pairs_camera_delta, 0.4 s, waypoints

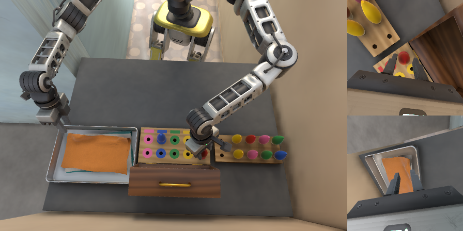R -405 39 698, -4 65 76, 1 -76 65, 28. L 113 134 690, 19 57 80, -74 62 -26, 41. Base. Camera 1561, 2 -37 -93

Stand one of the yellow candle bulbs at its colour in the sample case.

R: position x=+0 y=+0 z=+0 | L: position x=+23 y=-27 z=-44 rotation rx=+0.0 ry=-0.3 rz=-0.4 | base forward=+0 left=+0 turn_left=+0.0
